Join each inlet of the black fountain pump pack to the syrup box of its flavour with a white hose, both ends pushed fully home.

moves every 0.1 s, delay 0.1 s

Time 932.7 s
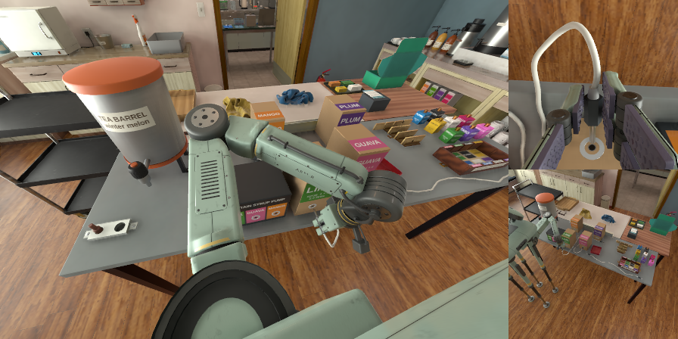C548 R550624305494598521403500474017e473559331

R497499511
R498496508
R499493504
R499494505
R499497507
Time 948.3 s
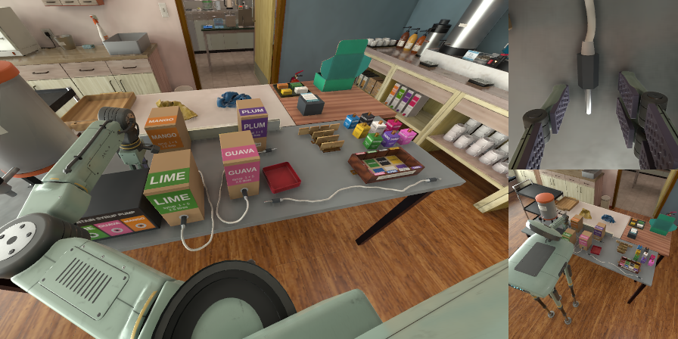C548 R388631361486599497519500402046e407578273

R517502505
R515501504
R511501503
R508501502
hold
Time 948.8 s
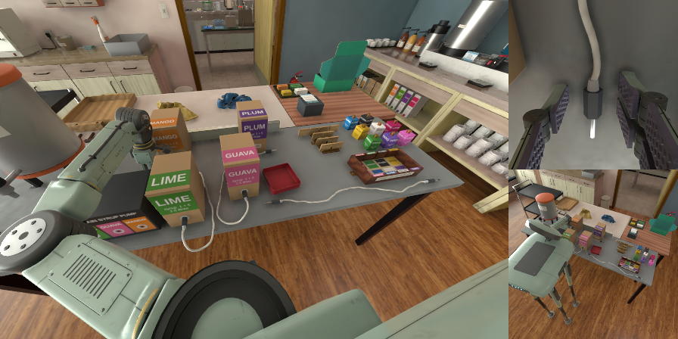C548 R396632363485599497520500402046e408580275

hold
hold
R501501500500500500460
R501501500500500500460
R500501500500500500460
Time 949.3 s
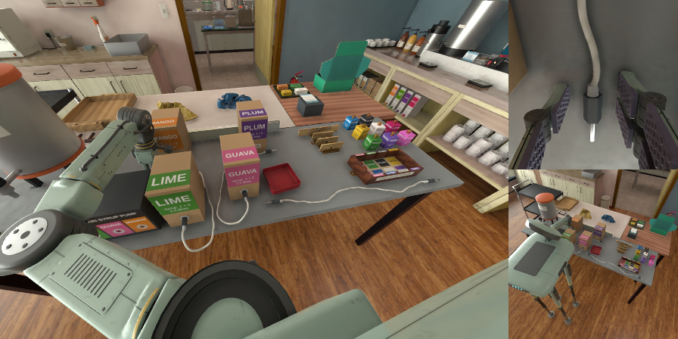C548 R397632363485599497520500402042e408580275

R499501501501500500461
hold
hold
R500501500
hold
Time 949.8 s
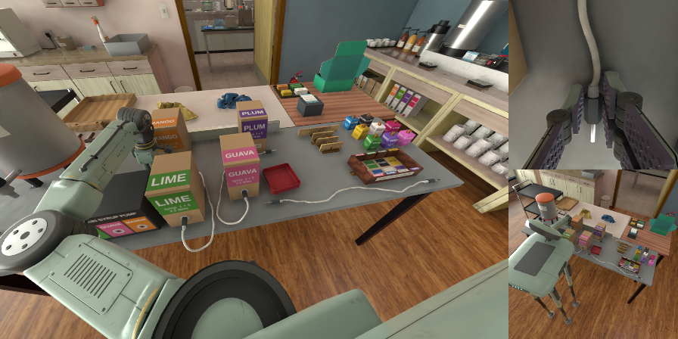C548 R397632364486599497520500402017e408580275

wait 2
R500498500
R500493500500501500500
R500484500501502501500
R501474499502504501500
R503464498504506502500e497482491
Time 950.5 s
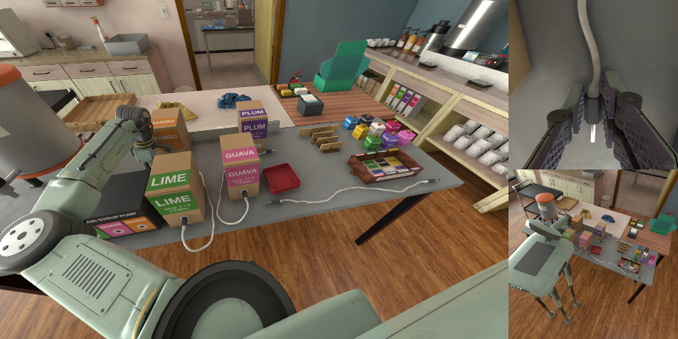C548 R397629364485599498518501402016e407578275

R505456498505508502500e497479488
R508448497505510502500e498477487
R509446495505511502500e499477488
R510444495505512503500e500475488
R512444494505512503500e501475489
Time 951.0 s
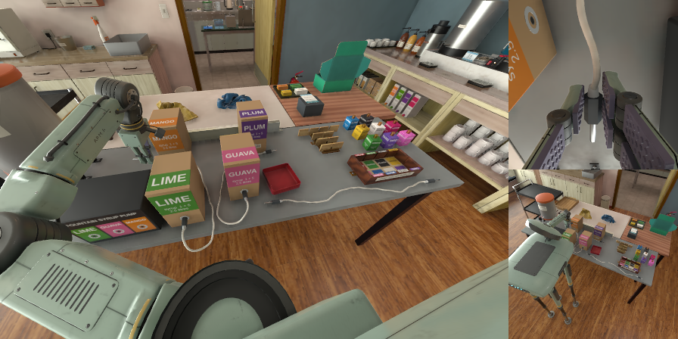C548 R400606362482598509503510401016e406568269

R514449492504512503500e503469485
R517454489504512503500e504466482
R522461482503511502500e502476479
R527469476502511501500e500486479
R532478471500511501500e499493478
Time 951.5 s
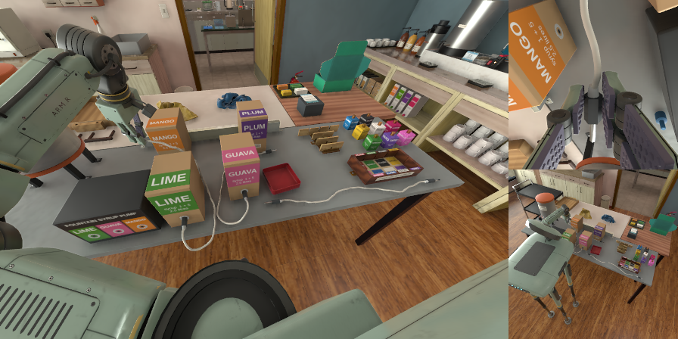C548 R409579356479595522480518404016e407553260

R536483466499512501500e500493478
R539485462498512501500e501492475
R537487462498511501500e505483470
R531492461497511501500e504487469
R524497458496511500500e501498470
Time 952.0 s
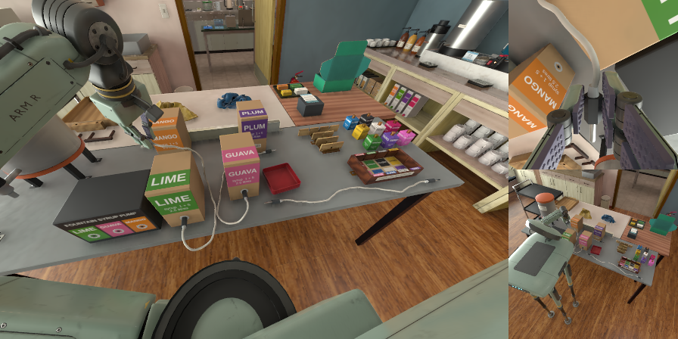C548 R427569339481595526460516410016e408547246

R513505456495511500500e499508467
R502512455495511500500e504504458
R493518453494511501500e506508450
R486522451493510501500e511507446
R482525451492510501500e516506444
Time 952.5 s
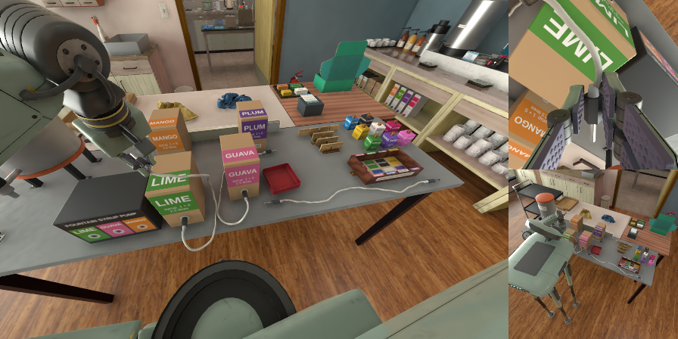C548 R433573316483596522442509419016e410548225

R482525452492511502500e518508447
R481525453493511502500e521511449
R480526454494511502500e524514450
R476527459495511502500e526512456
R472529465495511502500e524513462
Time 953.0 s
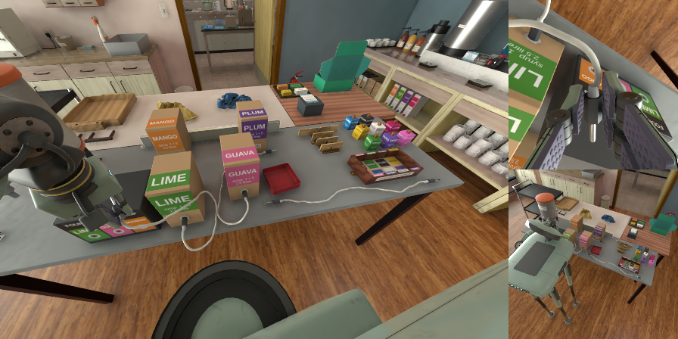C548 R423586290484598514427498431016e420554197

R468531472496511501500e516522472
R464533476498511501500e506543482
R461535480499511501500e501557487
R459536483500512501500
R460535486500512501500e500561501
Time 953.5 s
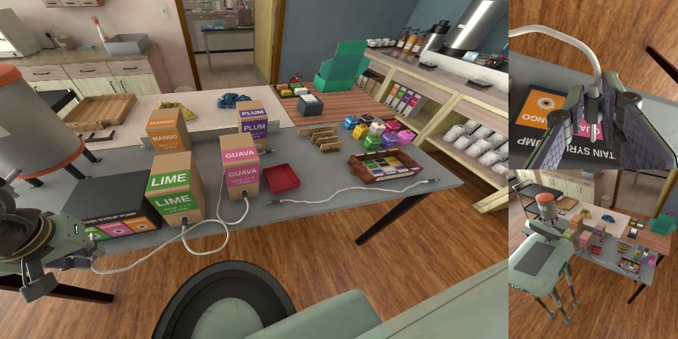C548 R406603275485598513415494448016e428572183

R464532489500511501500e499557507
R469532496501511499500e500536506
R476526503501511498500e500508501
R484520508501510498500e496500504
R490514511501508498500
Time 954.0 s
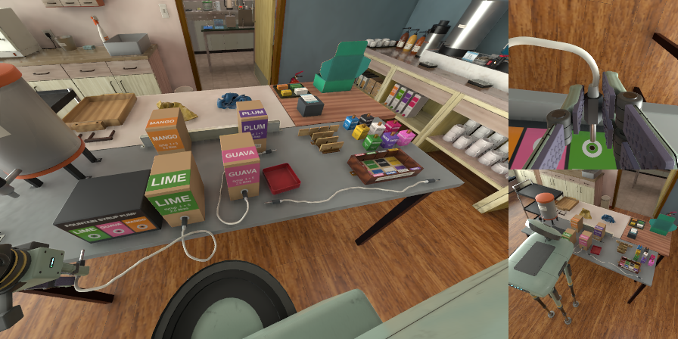C548 R389620271491598517406497467016e428593183

R495509510501505498500
R498505507501503499500
hold
hold
hold
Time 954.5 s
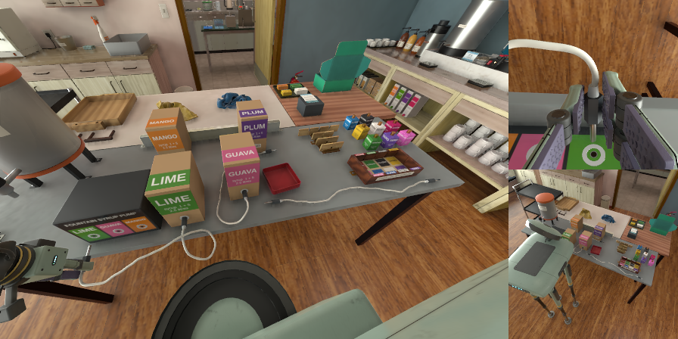C548 R386625275495598519403500475016e426594186

R497501507499500499505
R495502513
R495502515
R497500513
R497499512
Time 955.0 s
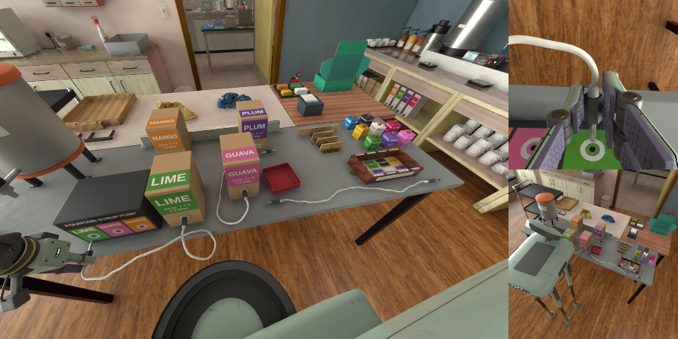C548 R384625279496598518403501475017e423593190

R497499511
R498497507
R499494504
R499494505500500501500
R498496507
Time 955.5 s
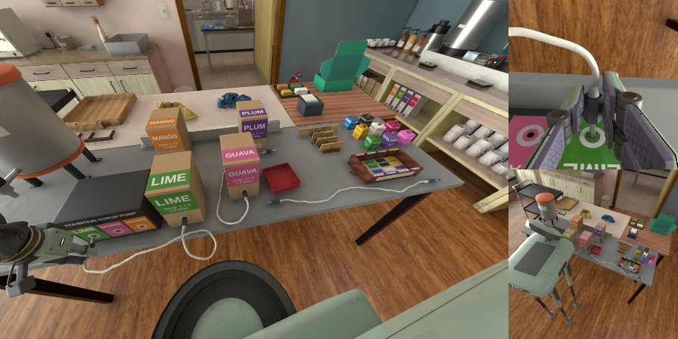C548 R383624284496598517403500475017e419592194

R497498510e495496507
R496499514e494495508
R496499515
R496499516
R497500514
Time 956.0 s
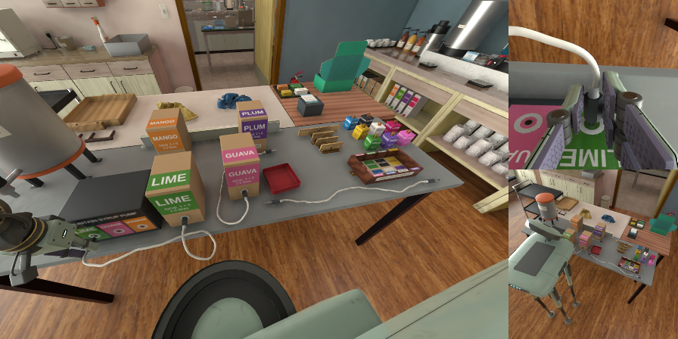C548 R382623288496599516403500475017e416590198

hold
R499500507
hold
R499500506
R500500503
R501500500
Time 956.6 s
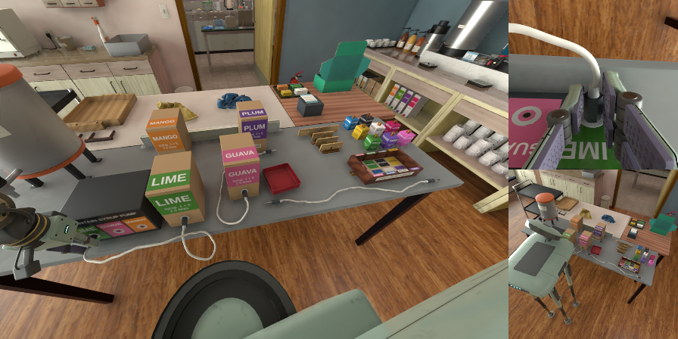C548 R382623289496599516403500475017e416590200

R501500499
hold
hold
R500500501500500499514
hold
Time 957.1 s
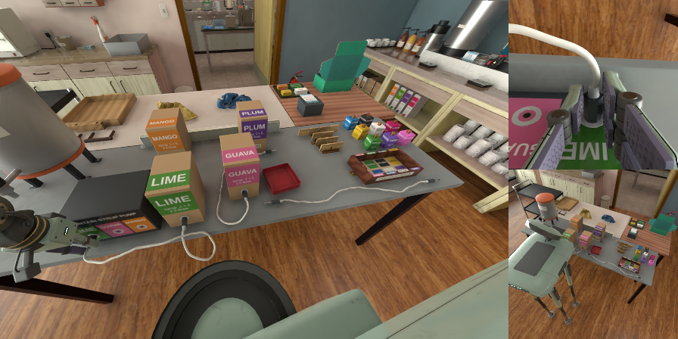C548 R382623289495598517403499475017e416590198

hold
R500500500
hold
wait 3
R500497499
R501493497
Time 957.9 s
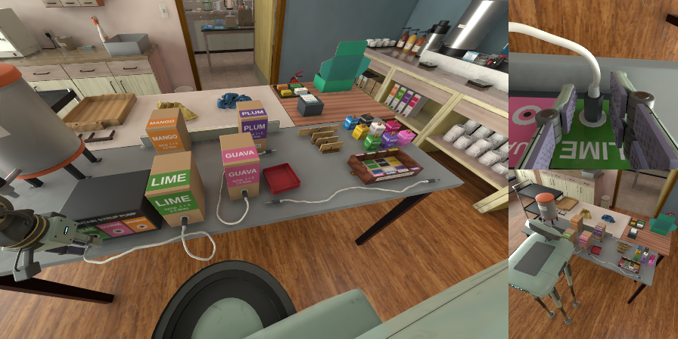C548 R382623289496598517403500475031e416590199

R502486493500501501500
R504480490500502502500e504486491
R509472489499504503500e506471486
R514467491498505504500e505465488
R521463496498506505500e504468494
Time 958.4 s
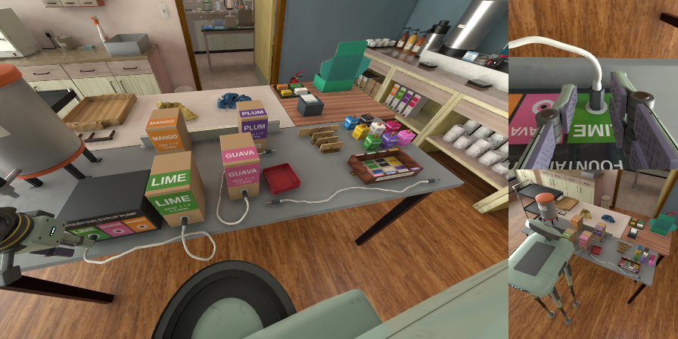C548 R385613285493598517402496479031e418584195

R526461502498508505500e504463497
R530460509498508505500e504456500
R534459514499508505500e502458507
R536462517499509505500e498469513
R536464520499509505500e496471518
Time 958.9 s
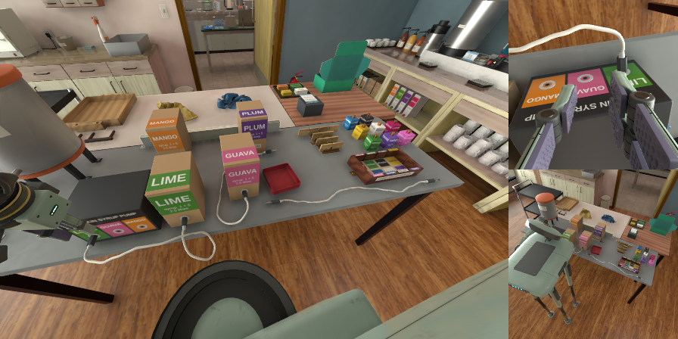C548 R400592289485598515401486493031e420563194

R537470523499509503500e494474522
R539477526499508502500e492477525
R541485529500509501500e491480529
R542492532500509500500e491481533
R545497535500509499500e489485539
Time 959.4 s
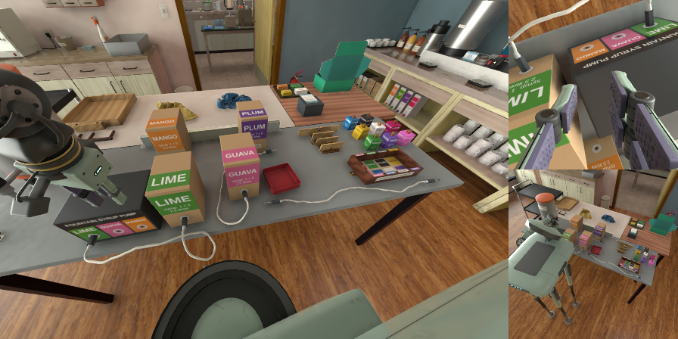C548 R421579302482597516402480509031e417550206

R545499536501509499500e487492545
R545499537501509498500e489491547
R545499537501509498500e494487548
R544499535501509499500e499484546
R544499535501509499500e497494553
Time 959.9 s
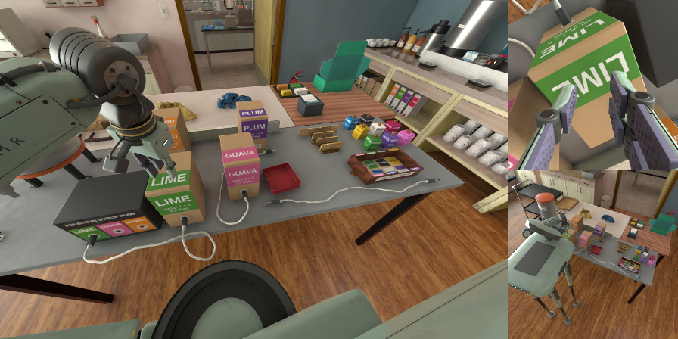C548 R444578321486597519405482524031e412542229

R545499536501509499500e497501560
R545499537501509498500e502501560
R545499537501509498500e508498558
R545499536501510499500e511504561
R544499535501509499500e513509560
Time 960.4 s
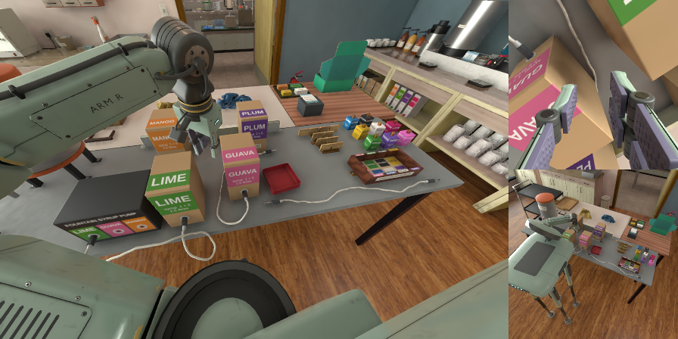C548 R468578340491597522410483539031e413539260

R546499536501509499500
R544500535501509499500
R544499535501509499500
R545499537501509499500e528508550
R543499536501509499500e530511547
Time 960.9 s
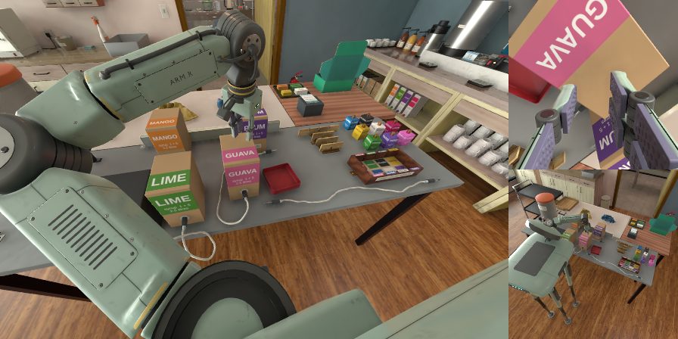C548 R492577359496597523417484554031e423540289

R543502536501509499500e533507542
R540506534500509500500e533504535
R535514533499509501500e532506532
R529524532498509501500e529511529
R523534531497509502500e527516527
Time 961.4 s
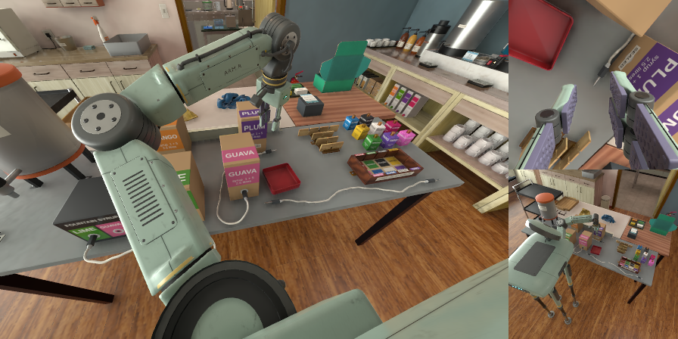C548 R513581377500598521427486567031e441544310

R517541528495508503500e526521525
R513545527495508504500e526522523
R512545525495508504500e525519519
R510539521496507504500e523511514
R507532518497506503500e520511512
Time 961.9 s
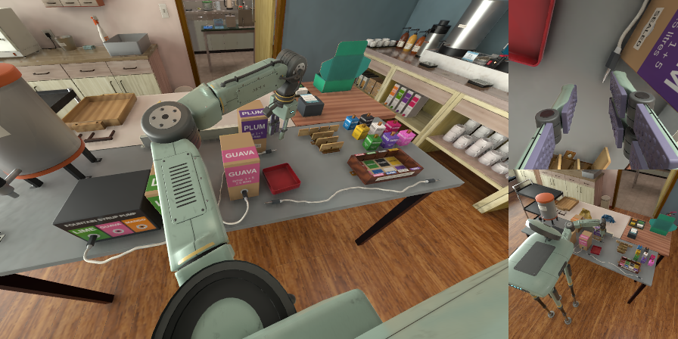C548 R522603391496599511439489578031e456554324

R504521513498504502500e513508507
R502514507499502501500e508507505
R501506503
R499502501500500500500
hold
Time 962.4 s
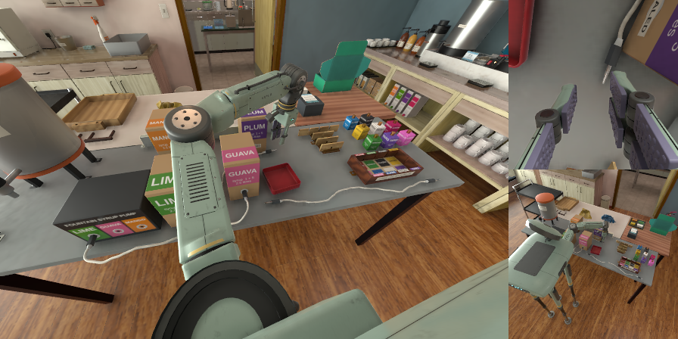C548 R524611396494599509443490582031e463558328

hold
R501504504499500500491
R502510509498499499500
R504520515495499498500
R505528519494499498500
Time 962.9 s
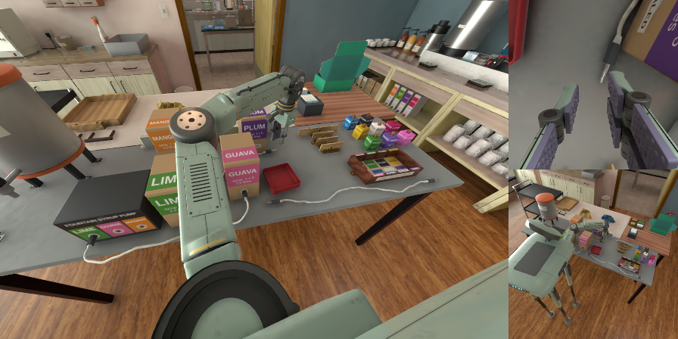C548 R524614398495600506443492582024e465560329

R506531518494499499500
R504530514496499499500
R502526507e509512504
R501523503e501509501
R500515501e498506500
